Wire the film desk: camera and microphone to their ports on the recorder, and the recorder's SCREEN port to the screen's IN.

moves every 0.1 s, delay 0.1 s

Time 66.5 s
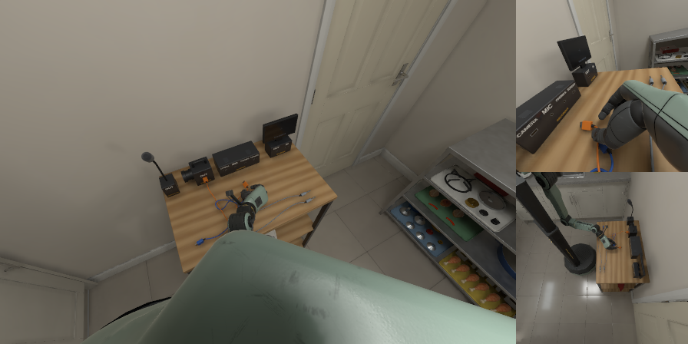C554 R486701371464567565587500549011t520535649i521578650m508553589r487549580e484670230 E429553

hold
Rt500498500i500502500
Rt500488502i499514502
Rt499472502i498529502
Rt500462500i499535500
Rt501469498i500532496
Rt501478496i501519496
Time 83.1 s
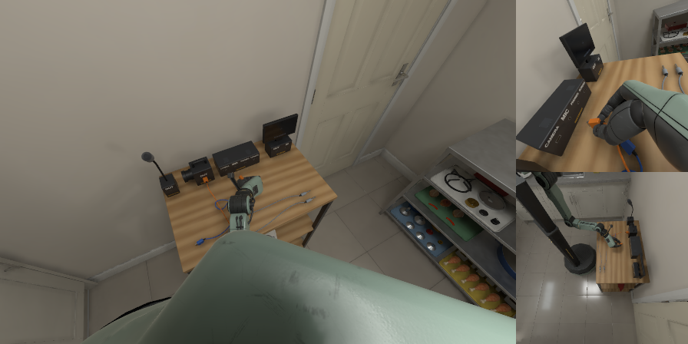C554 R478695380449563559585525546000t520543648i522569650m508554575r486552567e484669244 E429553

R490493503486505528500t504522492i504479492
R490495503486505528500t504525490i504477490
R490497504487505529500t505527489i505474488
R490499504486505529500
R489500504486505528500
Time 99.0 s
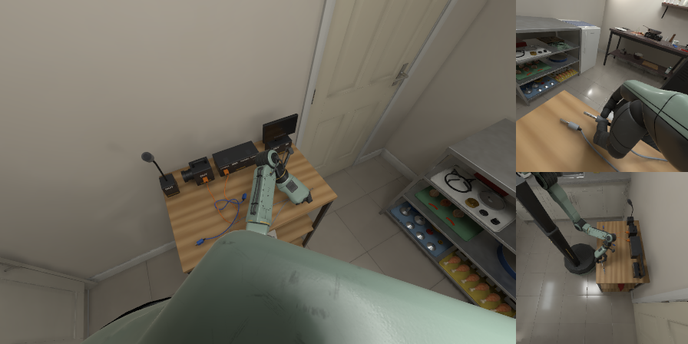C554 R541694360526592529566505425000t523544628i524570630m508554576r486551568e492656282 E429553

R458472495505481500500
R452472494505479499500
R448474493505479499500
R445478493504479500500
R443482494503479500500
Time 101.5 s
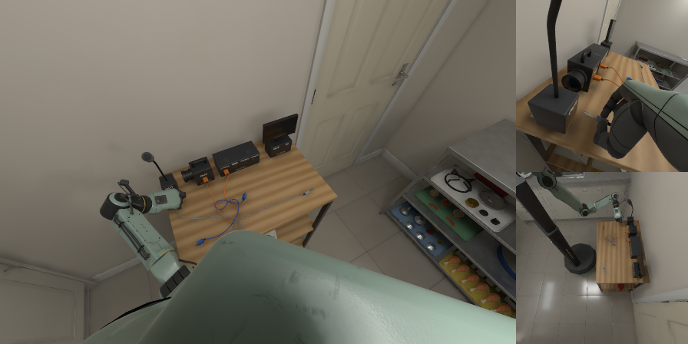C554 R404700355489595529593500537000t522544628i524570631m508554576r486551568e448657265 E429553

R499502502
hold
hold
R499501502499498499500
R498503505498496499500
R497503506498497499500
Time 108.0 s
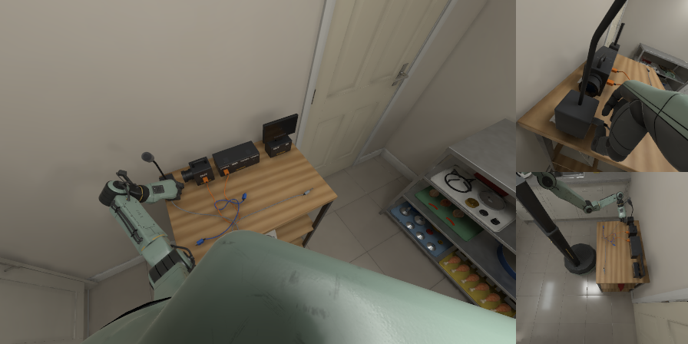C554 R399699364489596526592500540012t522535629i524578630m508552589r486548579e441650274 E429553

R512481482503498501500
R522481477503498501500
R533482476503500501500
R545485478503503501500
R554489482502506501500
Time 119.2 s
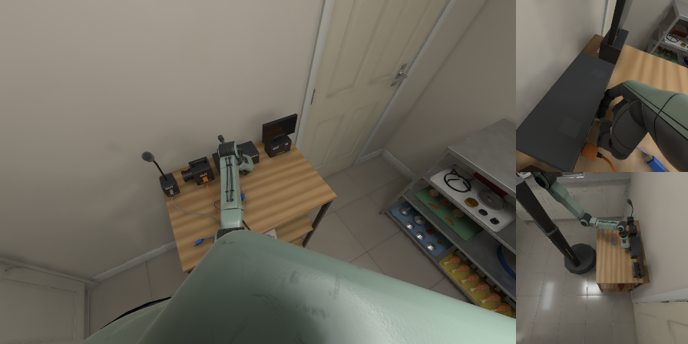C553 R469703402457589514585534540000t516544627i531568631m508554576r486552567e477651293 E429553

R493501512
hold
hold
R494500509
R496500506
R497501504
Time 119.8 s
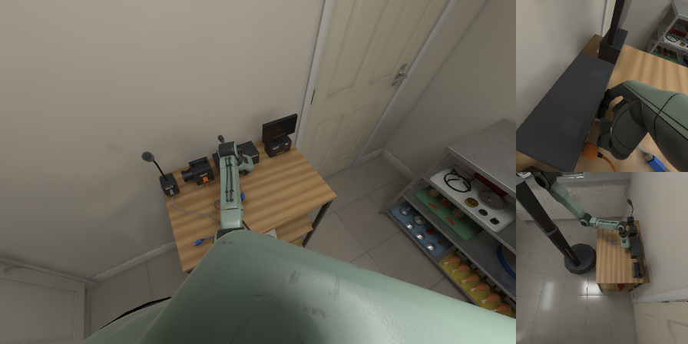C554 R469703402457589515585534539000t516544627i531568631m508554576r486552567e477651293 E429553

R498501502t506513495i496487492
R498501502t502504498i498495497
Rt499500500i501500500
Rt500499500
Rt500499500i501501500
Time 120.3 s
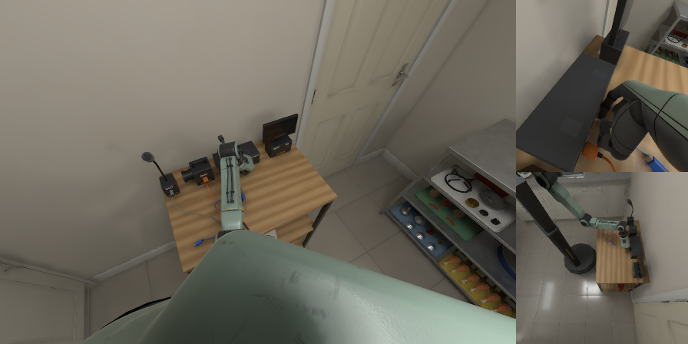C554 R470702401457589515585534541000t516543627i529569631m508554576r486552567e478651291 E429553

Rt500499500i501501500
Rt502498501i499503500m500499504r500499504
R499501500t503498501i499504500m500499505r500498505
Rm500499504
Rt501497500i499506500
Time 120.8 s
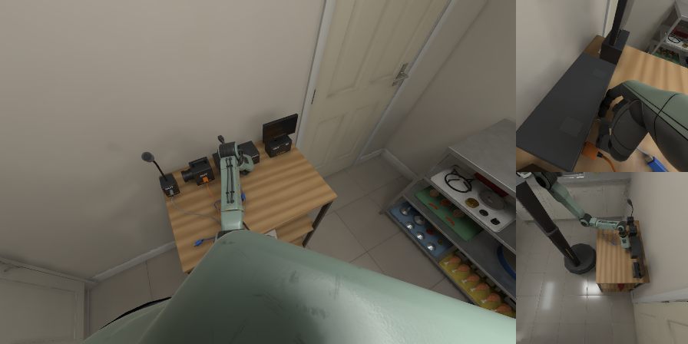C554 R469703401457589514584534541003t518541628i530571631m508553579r486550570e478651291 E429553

Rt500498500i500503500
hold
Rt501498500i497501500m500500504r500499503
R501500498500501500500t502496500i496502500m500499506r500499505
R501500497500502500500t503497501i496502500m500500507r500499506
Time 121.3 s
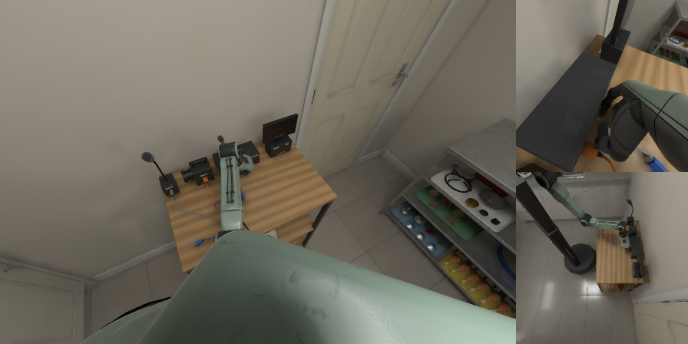C554 R469703400457589514584534542008t519538628i529576631m508553581r486549573e478651291 E429553

R502500495500504500500t502498501i497501500m500500505
R502500493500505500500r500500503
R502500494500504500500
R501500496m500500501
R501499499500501500500
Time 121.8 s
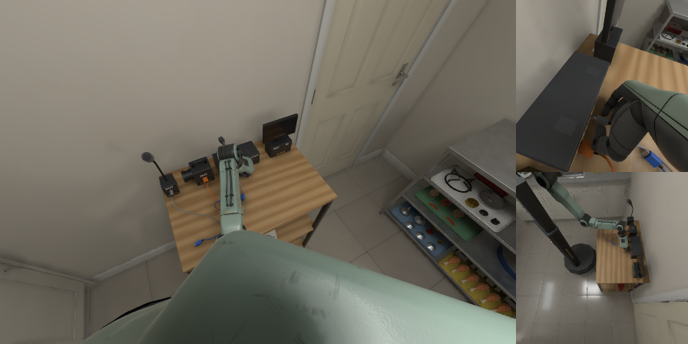C554 R470703398458589517587534536011t522535629i524578631m508553589r486548579e478653288 E429553

R500500500
R500500500
hold
Rt501502500i500498500
R499500501t501502499i500498499m500500499
R498501501t501501500i500499500m500500501
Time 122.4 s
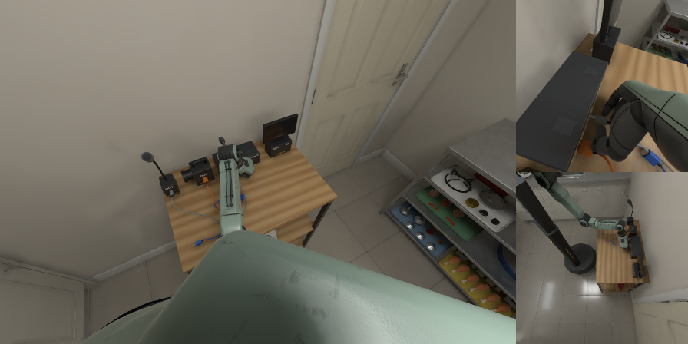C554 R471703398458589517587534535011t522535629i524578631m508552590r486548579e478653288 E429553

R499501501t500503500i500497500m500500501
R500501501t500503499i500496499m500500499r500500499
Rt500499500i500499500m500500499r500500501
Rt500501500i500499500
Rt500502499i500496499m500500499r500500499
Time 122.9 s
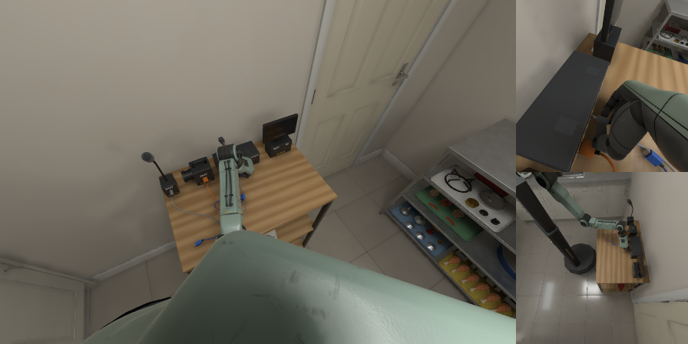C554 R470703398458589517587534535007t522538628i524574630m508552589r486548580e478653288 E429553

Rt500500501i500499500m500500501r500500499
Rt499500500m500500501
Rt500500501i500500501r500500501
hold
R499501500t501503499i501496499m500500498r500500499
Rt500503500i500497500m500501500r500500501
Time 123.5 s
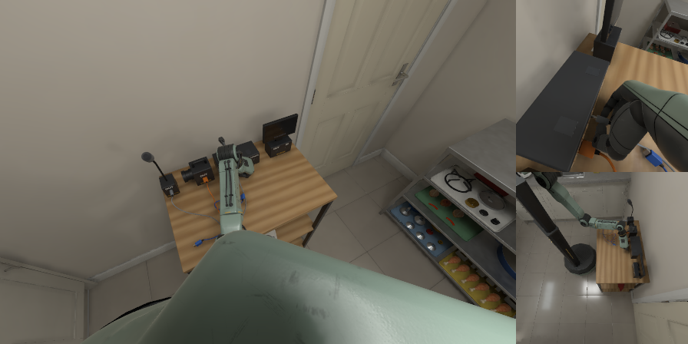C554 R470703398458589517587534535005t522539629i524572631m508552589r486548580e478653288 E429553

Rt500505500m500500501r500500501
Rt500502499i500498499m500500501r500500501
Rt501508496i502491495m500500497r500500497
Rt502514492i503485491m500499496
Rt502515492i503485491m500500496r500500496
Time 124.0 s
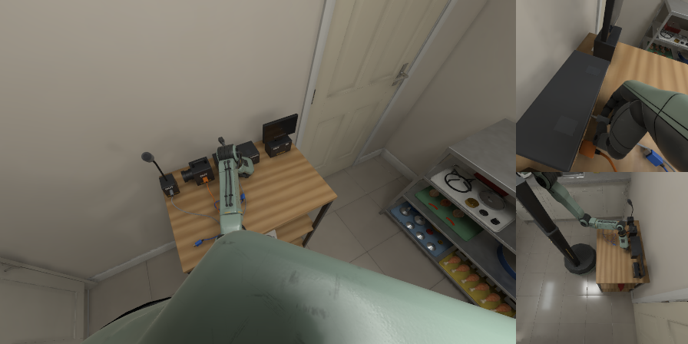C554 R470704398458589517587534535000t522542628i524570630m508553588r486548578e478653288 E429553

R500500500t502516492i503485492m500500496r500500496
Ri503485492m500500496
Rm500500496r500500497
Rm500500496r500501497
hold
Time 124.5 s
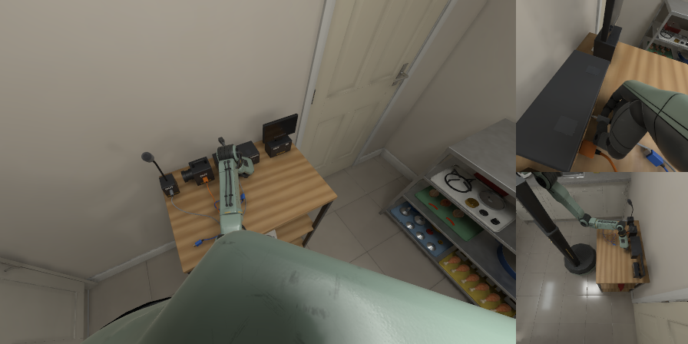C554 R470704398458589517587534535000t522543628i525569630m508552581r487548573e478653288 E429553

Rm500500496r500501497
hold
R499500501500502500500m500501498r500501497
R498500503499503500500
R497499504499504499500
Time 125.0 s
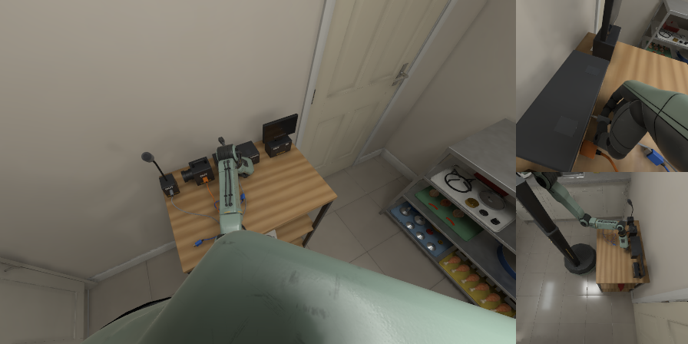C554 R470704398459589518588534533000t522543627i525569630m508553577r486550569e477653289 E429553

R496499506499504499500m500501499r500501499
R495500507499504499500
R495499509499503499500
R494499510499502500500
R493499511
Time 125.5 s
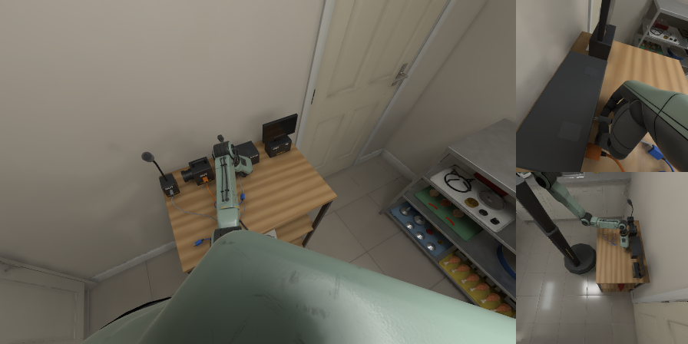C554 R469704401461590519591533526000t519544627i524569630m508554576r486551568e476650293 E429553

R493500512500500500500
R495500509
R496499506
hold
hold
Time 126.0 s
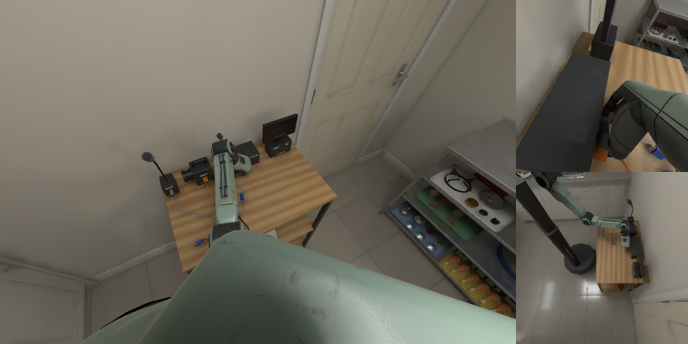C554 R468704403461590519591534525000t519544627i524569630m508554576r486551568e475648295 E429553

R499500500501495500500
R502500496502492501500
R502500496502494501500
hold
hold
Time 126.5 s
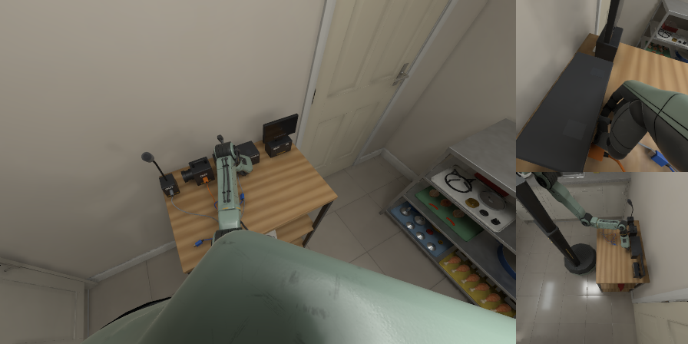C554 R469704401459589519588534533000t522543627i525569630m508554576r486551568e477651291 E429553

hold
R500499499
hold
hold
hold
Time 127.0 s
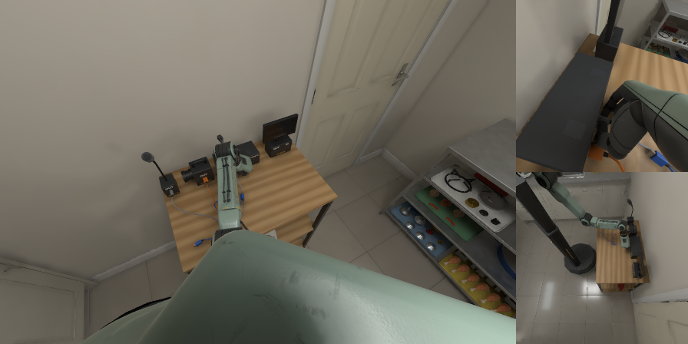C554 R469704401459589518588534533000t522543627i525569630m508554576r486551568e477651291 E429553

R500499499
hold
Rt501515492
hold
Rt501511495i502489494
R501500498t501503499i501496499
R502500497t501500500i501500500
Rt501499500i500501500
hold
Rt499500499i499500499
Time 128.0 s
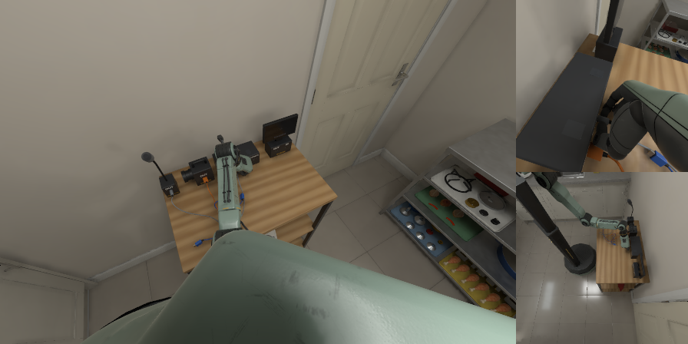C554 R469703401459589518588534533002t522542628i525571631m508554576r486551568e477651291 E429553

Rt499499499i499500499
Rt499497499i499503499
R500499499
Rt500498500
Rt501498501i500503501m500499506r500498505
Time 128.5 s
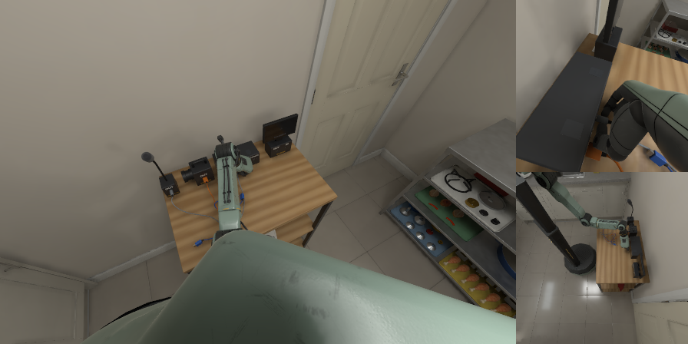C554 R469704400459589518588534533006t521539627i524574630m508554576r486551568e477651291 E429553

R501498499t501497501i500504500m500499507r500497508
R503495498i500503500m500500507r500497508
R504492497t500498501m500500507r500499507
R506490495m500500506
R508486490501501500500m500499505
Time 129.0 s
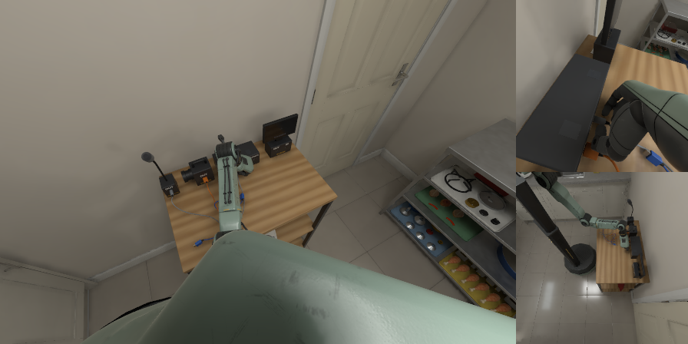C554 R470701400459589518588534533011t522536628i524578630m508553584r487548577e477652290 E429553

R509482484502501499500t500499500
R507480475505503498500r500500501
R504481467508505497500
R502483464508504497500
R501485466506503498500
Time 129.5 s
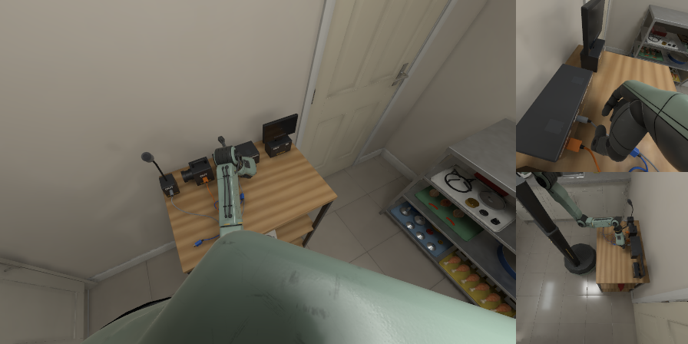C554 R474692389463589528591529531012t522535628i524578630m508552589r486548580e478659278 E429553

R501489475503502499500
R501492485
R500496493
R500499497
hold
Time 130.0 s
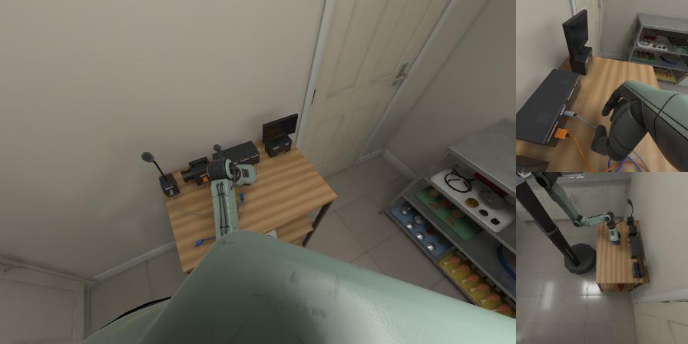C554 R475686377466587534592525530012t522535628i524578630m508552589r486548580e479664266 E429553

hold
hold
R501500501
B500500501
R501500500500501500500 B500500503
B500500504
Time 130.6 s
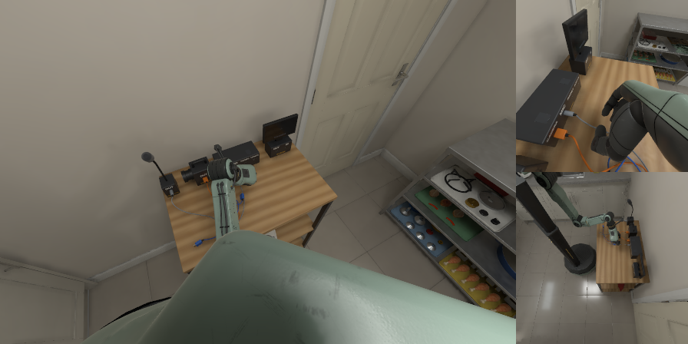C554 R475686377465588534592525530012t522535628i524578630m508552589r486548580e479664267 E429553

R502500500 B500500505
R504500500 B500500507
R505500501500501500500 B500500508
R506500501 B500500508
R507500501500502500500 B500500509
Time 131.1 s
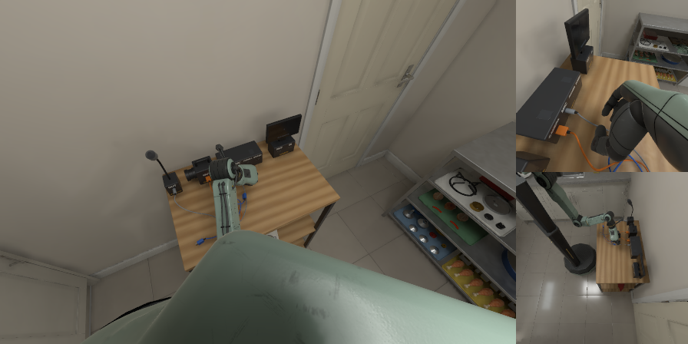C554 R477686377466588534593525528012t522535628i524578630m508552589r486548580e479664267 E429553

R508500501 B500500511
R509499501500502499500 B500500512
R511499502 B500500513
R512500502500502500500 B500500514
R513500501500503500500 B500500515
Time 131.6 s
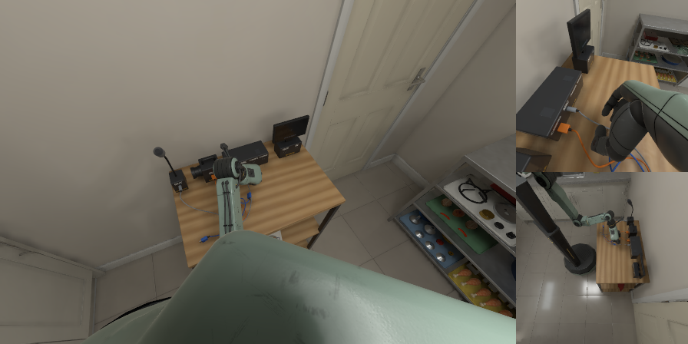C554 R482686378468588535594524526012t522535628i524578630m508552589r486548580e480663268 E429553

R514500501501503500500 B500500515
R515500502501503500500 B500500516
R516500501500503500500 B500500517
R516499501500503500500 B500500518
R517500501500504500500 B500500519
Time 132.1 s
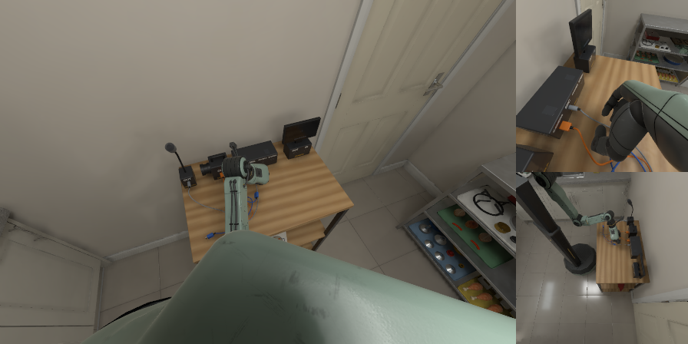C554 R490686379469587537595525521012t522535628i524578630m508552589r486548580e482663268 E429553

R518500501500504500500 B500500520
R519500501500504500500 B500500521
R520500500500504499500 B500500521
R521500500500504499500 B500500521
R522500500500504500500 B500500522
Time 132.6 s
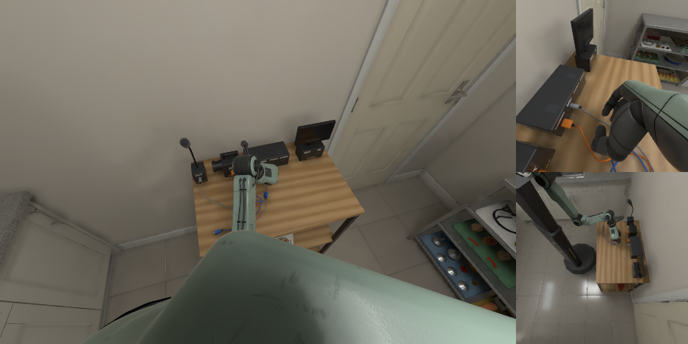C554 R500686380472587540596525514012t522535628i524578630m508552589r486548580e485663269 E429553

R522499499500504500500 B500500523
R522500499500504500500 B500500523
R523500498500505500500 B500500523
R523500498500505500500 B500500524
R524500498500505499500 B500500524
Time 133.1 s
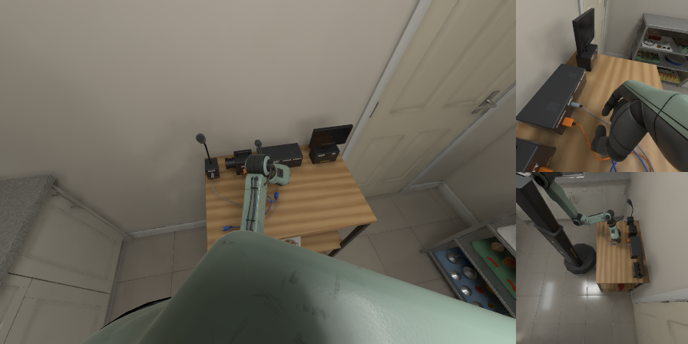C554 R513686379475587542597525506012t522535628i524578630m508552589r486548580e488662271 E429553

R524500498500505499500 B500500524
R524499497500504500500 B500500524
R525499496500504500500 B500500524
R525500496500505500500 B500500525
R524500495500505499500 B500500525
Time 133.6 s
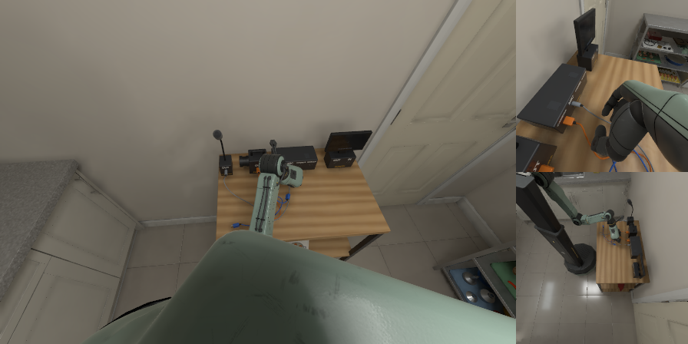C554 R527686378479587544597525498012t522535628i524578630m508552589r486548580e492661271 E429553

R524500495500505499500 B500500524
R525500494500505500500 B500500524
R525500494500505500500 B500500524
R524500494500505500500 B500500524
R523500493500505500500 B500500523
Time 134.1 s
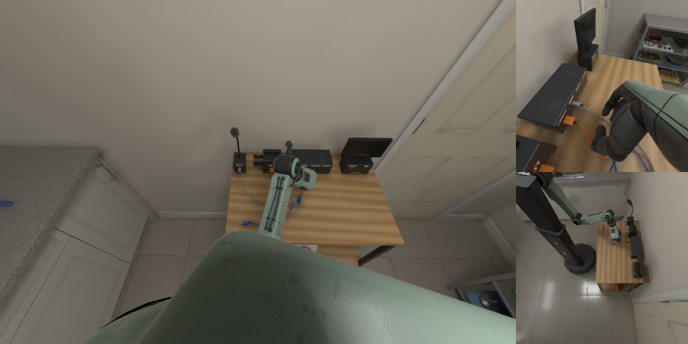C554 R541686375483587545596525489012t522535628i524578630m508552589r486548580e496661272 E429553

R523500492500505499500 B500500523
R523499492500505499500 B500500523
R522499492500505500500 B500500522
R522500492499505500500 B500500521
R522500492499504500500 B500500521
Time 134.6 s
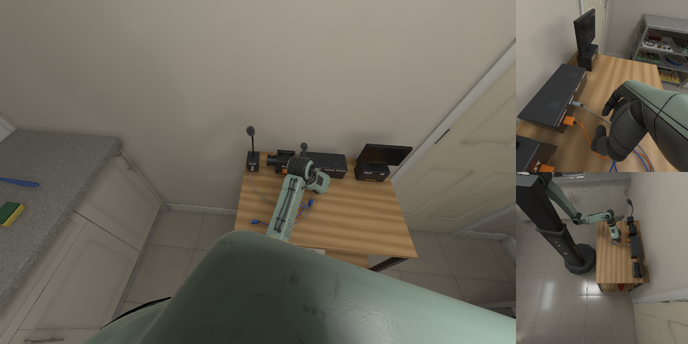C554 R554686371487587547595525480012t522535628i524578630m508552589r486548580e500660272 E429553

R520500492500504500500 B500500521
R519500491500504500500 B500500520
R519500491500504499500 B500500519
R519500491500504499500 B500500518
R518500492500504500500 B500500517
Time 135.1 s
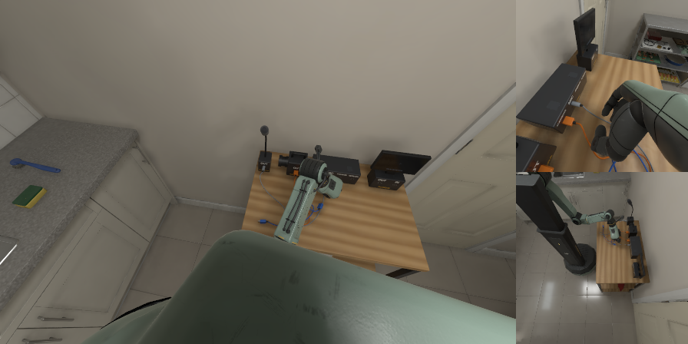C554 R566686366491588547593525472012t522535628i524578630m508552589r486548580e504659272 E429553

R517500492500504500500 B500500517
R516499492500504500500 B500500516
R515499492500503500500 B500500515
R514500492500503499500 B500500514
R513500492500503499500 B500500513
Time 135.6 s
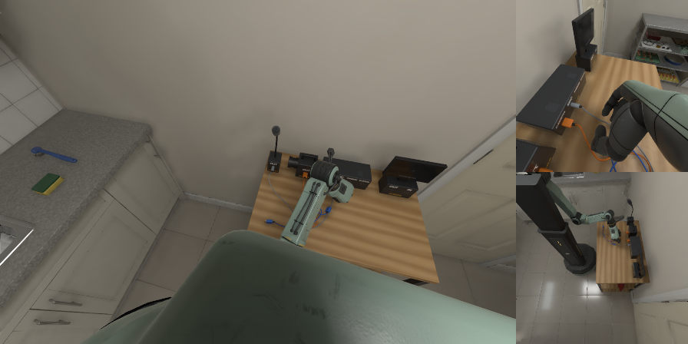C554 R575686362494588548591525466012t522535628i524578630m508552589r486548580e507659272 E429553

R513500493500503500500 B500500511
R512500494500503500500 B500500510
R511500493 B500500510
R509500494500502500500 B500500509
R507500495500502500500 B500500507
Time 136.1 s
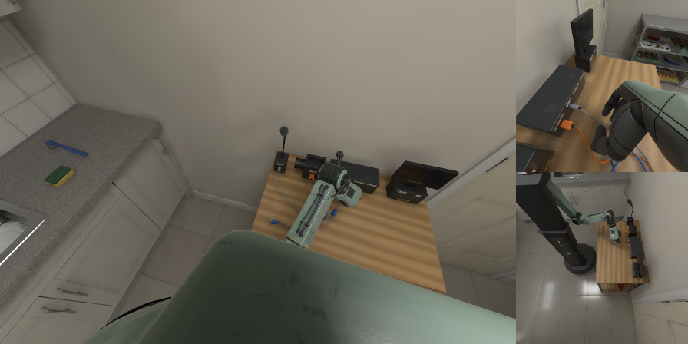C554 R582686358497588548589525461012t522535628i524578630m508552589r486548580e510658271 E429553

R507500495500502500500 B500500506
R507500495500502500500 B500500505
R506500496 B500500504
R504500497500501500500 B500500503
R503499498
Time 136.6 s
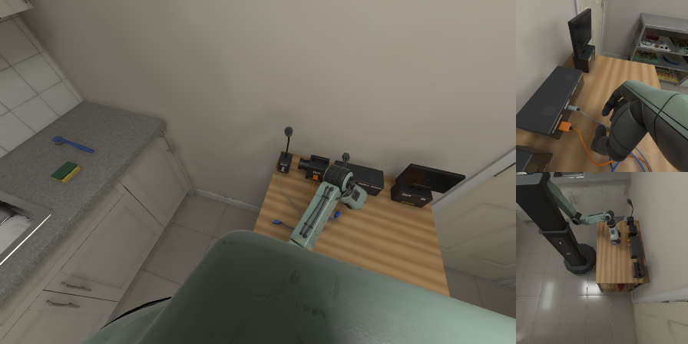C554 R586686355498587548587525458012t522535628i524578630m508552589r486548580e511658271 E429553

R505499497500501500500
R507500495500502500500
R506500495 B499500500
R502500498 B498500500
R498500500 B497500500
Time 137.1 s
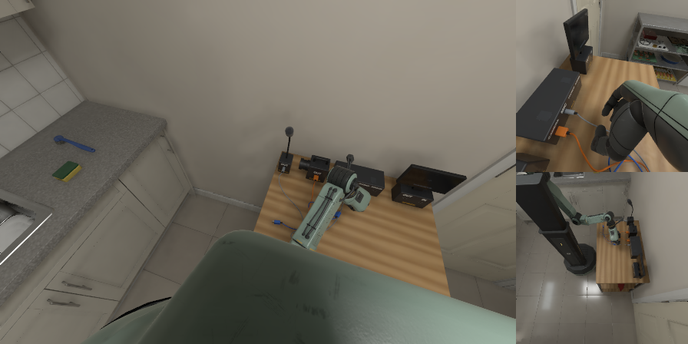C554 R589686353499587548586525456012t522535628i524578630m508552589r486548580e512658270 E429553

R496500501 B496500500
R496500501 B496500500
R496500501 B496500499
R495500502 B495500499
R494500502 B494500500
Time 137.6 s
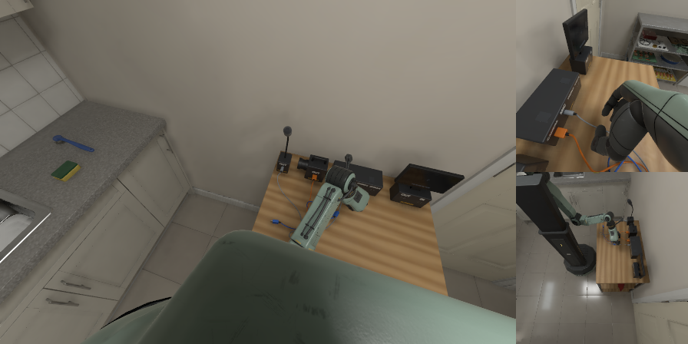C554 R587686354499587548586525456012t522535628i524578630m508552589r486548580e511658270 E429553

R494500502 B493500500
R493500502 B492500500
R492500502 B492500500
R492500503 B492500500
R491500503 B491500500
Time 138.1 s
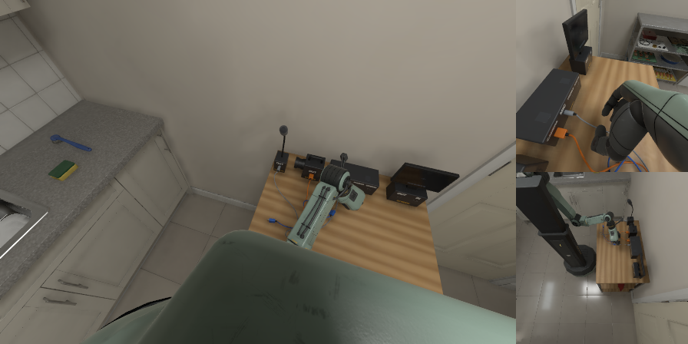C554 R583686355499587548586525456012t522535628i524578630m508552589r486548580e509659270 E429553

R491499503 B490500500
R491499503 B489500500
R490500504 B489500500
R489500504 B489500500
R488500504 B488500500
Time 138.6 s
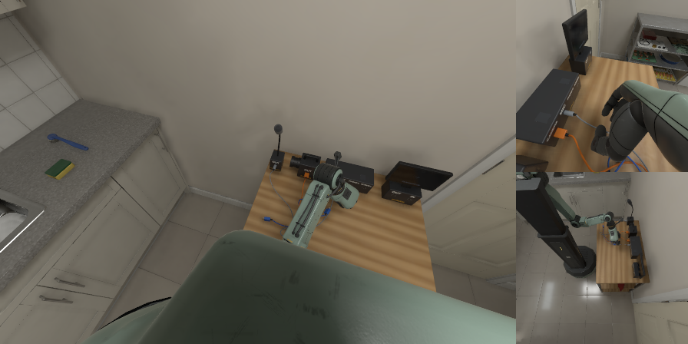C554 R578686357499587548586525456012t522535628i524578630m508552589r486548580e507659271 E429553

R488500504 B487500500
R488500504 B487500500
R488500504 B487500500
R487500504 B486500500
R486500505 B486500500
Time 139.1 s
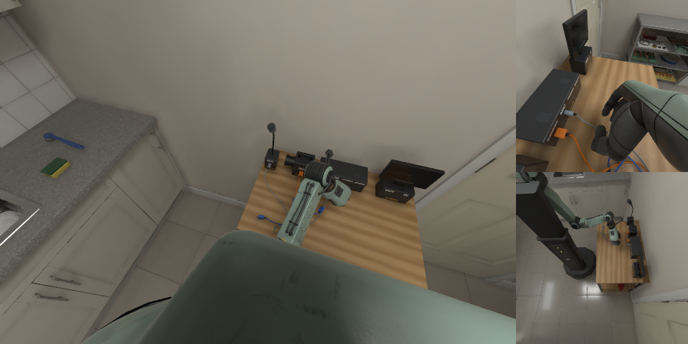C554 R572686359500588548586525456012t522535628i524578630m508552589r486548580e505660271 E429553

R487500505 B486500500
R486500504 B485500499
R486500504 B484500499
R486500505 B484500500
R485500506500500500500 B484500500
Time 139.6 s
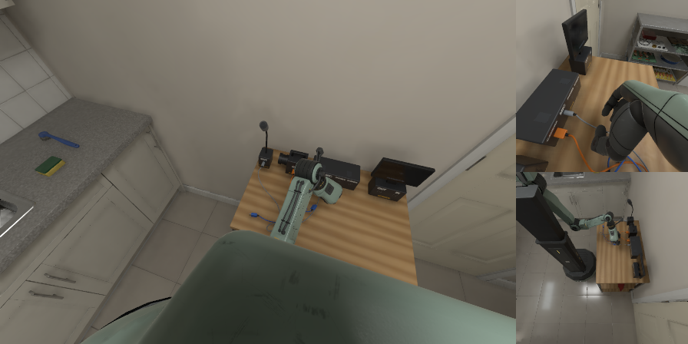C554 R564686362500588548586525456012t522535628i524578630m508552589r486548580e502660271 E429553

R485500505 B484500500
R484500505 B484500500
R484500505 B484500500
R485500505 B483500500
R485500506 B483500500
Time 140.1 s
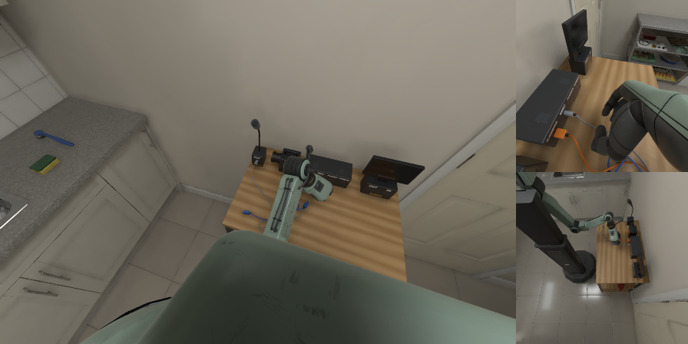C554 R555686365500588548586524456012t522535628i524578630m508552589r486548580e499661272 E429553

R484500506 B483500500
R484499506 B483500500
R484499505 B483500500
R484500505 B483500500
R484500505 B483500499
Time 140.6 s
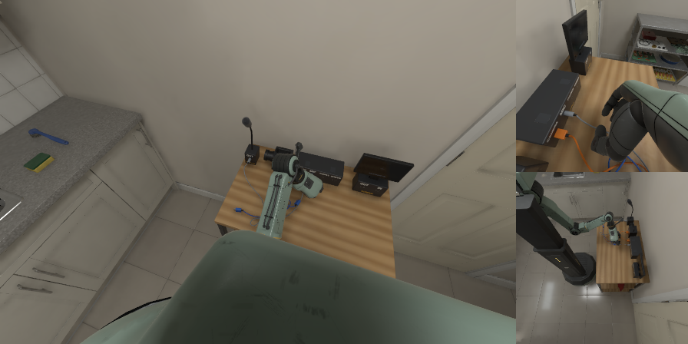C554 R547686368500588548586524456012t522535628i524578630m508552589r486548580e496660273 E429553

R484500506 B483500499
R484500506 B483500500
R484500505 B483500500
R484500505 B483500500
R484500505 B483500500
